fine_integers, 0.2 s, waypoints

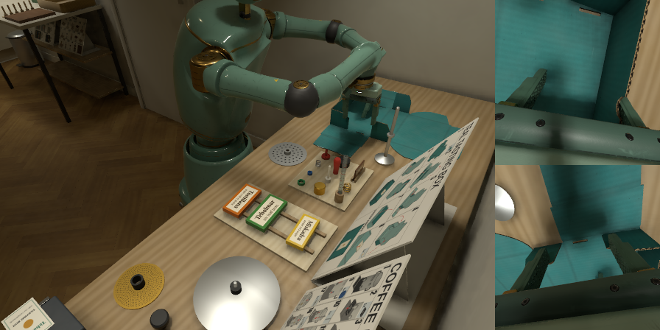R 594 -54 78, 7 2 -100, -96 27 -6, 86. L 559 90 20, -16 -36 -92, -95 30 5, 86. Base. Camera 625 -1056 666, -32 70 -63, 93 37 -6
59406,-5366,7765,-18516,24515,-362,8592,55916,8987,1966,16514,-22272,2829,8565,0,0,0

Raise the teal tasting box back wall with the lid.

63303,-7042,5765,-18368,24406,-523,8592,55924,8975,1067,16512,-22137,2470,8600,-26,-32,-4
